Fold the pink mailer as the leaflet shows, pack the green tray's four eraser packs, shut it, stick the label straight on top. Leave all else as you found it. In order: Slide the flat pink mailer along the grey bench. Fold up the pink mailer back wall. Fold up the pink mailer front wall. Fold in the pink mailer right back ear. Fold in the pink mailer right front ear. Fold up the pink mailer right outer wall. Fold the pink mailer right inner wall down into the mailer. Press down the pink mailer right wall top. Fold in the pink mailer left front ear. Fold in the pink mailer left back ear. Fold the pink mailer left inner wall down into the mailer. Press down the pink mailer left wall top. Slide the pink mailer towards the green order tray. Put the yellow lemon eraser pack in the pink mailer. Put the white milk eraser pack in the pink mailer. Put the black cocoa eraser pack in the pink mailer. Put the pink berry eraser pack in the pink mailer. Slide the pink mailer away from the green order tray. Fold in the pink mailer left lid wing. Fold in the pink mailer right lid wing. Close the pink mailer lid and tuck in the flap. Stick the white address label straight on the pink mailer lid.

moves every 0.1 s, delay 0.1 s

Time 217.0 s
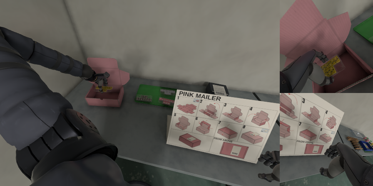C544 R609615273493599507570500572046t514516624i521577625m503578625r488578622l473580609e622568175 L436621391500600501492500400057t515490625i523418625m507418625r490458556l478459551e404518317 E544543

L501500500
hold
L501500500
hold
hold
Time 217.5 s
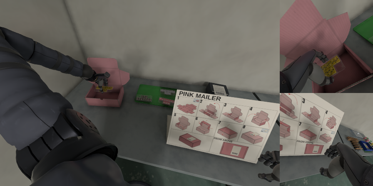C544 R609615273493599507570500572046t514516624i521577625m503578625r488578622l473580609e622568175 L437621391500600501492500400057t515490625i523418625m507418625r490458556l478459551e404518317 E544543

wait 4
L500519500
L500537500
L500545500499501499500
L499542501
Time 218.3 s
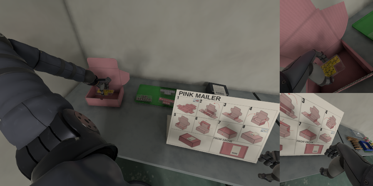C544 R609615273493599508570500572046t514516624i521577625m503578625r488578622l473580609e622568175 L437631391500600500492500400057t515490625i523418625m507418625r490458556l478459551e401525319 E544543

L500533500
L501521499
L500512499
L500507500t500489499i500505500m499505500r500499500
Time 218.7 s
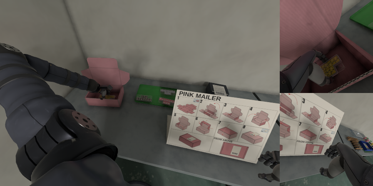C544 R609614273493599507570500572046t514516624i521577625m503578625r488578622l473580609e622568175 L437644391500600499491500400057t515490625i523418625m507418625r490458556l478459551e400537323 E544543

L499504500t500496500i500502500m500502500
Lt500501500i500499500m500499500r500501500
Lt500502500i500498500m500498500r500501500
Lt500503500i500497500m500497500
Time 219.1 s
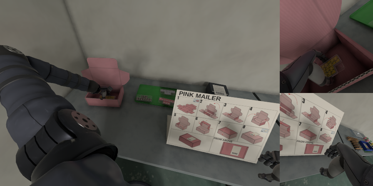C544 R609615273493599508570500572046t514516624i521577625m503578625r488578622l473580609e622568175 L437646391500600500491500400061t515492625i524417625m506417625r490458556l478459551e400539324 E544543

L500500500t500504500i500496500m500496500
hold
Lt500501500i500497500m500496500
hold
Lr500501504l500501501
